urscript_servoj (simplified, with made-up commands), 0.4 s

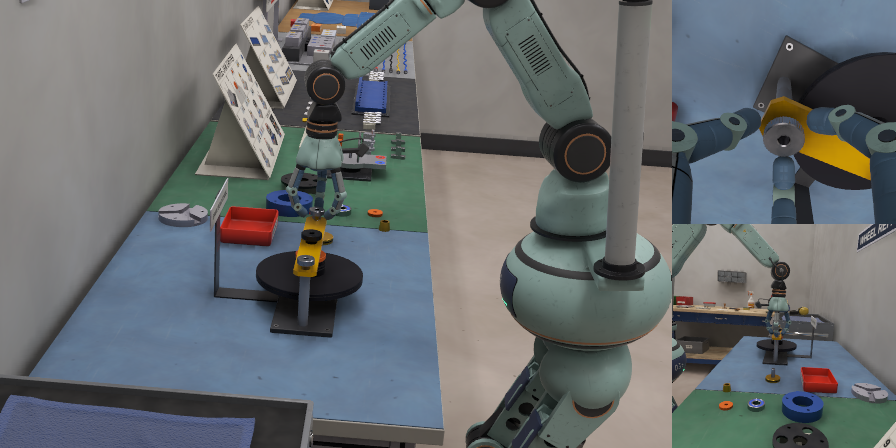R joints -8 23 103 -1 47 -78, 475 70 1001, 0 0 -100, 5 100 0, 39, tips 0 -28 146, 24 14 146, -24 14 147. Torso joints 301. Base. Camera 353 1841 1648, 4 -93 -36, -100 -7 6
servoj([-0.1456, 0.4016, 1.8041, -0.0217, 0.8269, -1.3576])
rq_move(184)
set_thumb([0.000, -0.028, 0.146])
set_index([0.024, 0.014, 0.146])
set_middle([-0.024, 0.014, 0.147])
set_torso([0.301])
set_base([0.000, 0.000, 0.0000])

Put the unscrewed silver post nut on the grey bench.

servoj([-0.1458, 0.3977, 1.8106, -0.0222, 0.8182, -0.4635])
set_index([0.025, 0.015, 0.147])
set_middle([-0.025, 0.014, 0.147])
